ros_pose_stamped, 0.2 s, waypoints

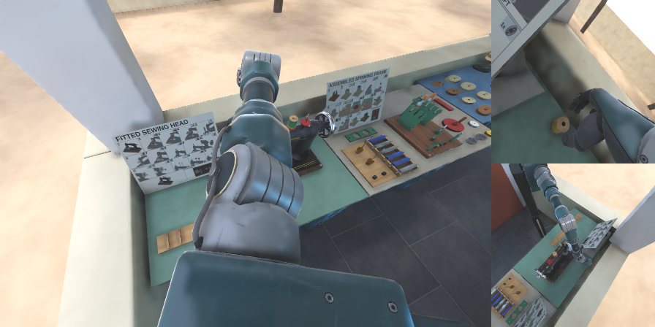R 198 -728 72, 0 -1 -100, 77 -63 1, 47, tips 15 16 125, 23 78 126, 6 78 125, -10 40 66, -21 40 59. Base. Head -83 57. Camera 59 -77 788, 7 -54 -84, -99 -12 0
pose: {position: {x: 0.1981, y: -0.7276, z: 0.0716}, orientation: {x: 0.904, y: 0.428, z: -0.001, w: 0.003}}
gripper: {position: 0.0466}
thumb: {thumb_x: 0.0148, thumb_y: 0.0160, thumb_z: 0.1246}
index: {index_x: 0.0235, index_y: 0.0776, index_z: 0.1257}
middle: {middle_x: 0.0062, middle_y: 0.0775, middle_z: 0.1255}
ring: {ring_x: -0.0096, ring_y: 0.0404, ring_z: 0.0658}
little: {little_x: -0.0210, little_y: 0.0396, little_z: 0.0591}
base: {forward: 0.0000, left: 0.0000, turn_left: 0.000}
head: {pan: -1.449, tilt: 0.995}

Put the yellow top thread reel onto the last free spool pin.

pose: {position: {x: 0.1982, y: -0.7268, z: 0.0716}, orientation: {x: 0.904, y: 0.428, z: -0.001, w: 0.003}}
gripper: {position: 0.0471}
thumb: {thumb_x: 0.0149, thumb_y: 0.0161, thumb_z: 0.1247}
index: {index_x: 0.0243, index_y: 0.0780, index_z: 0.1257}
ring: {ring_x: -0.0096, ring_y: 0.0405, ring_z: 0.0654}
little: {little_x: -0.0208, little_y: 0.0396, little_z: 0.0591}
base: {forward: -0.0001, left: 0.0000, turn_left: 0.000}
